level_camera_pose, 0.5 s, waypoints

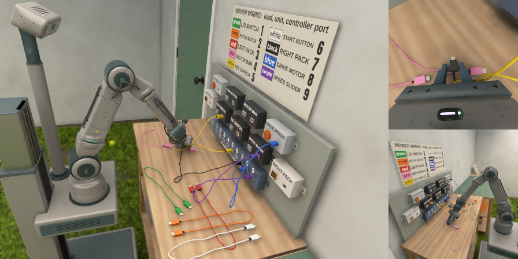R -4 723 1134, 16 75 64, 97 0 -24, 30. Base. Camera 1562, 4 48 88, 100 -7 0
R499681534516575564597500476030 B500500500

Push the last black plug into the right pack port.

R497679534516575564597500476000
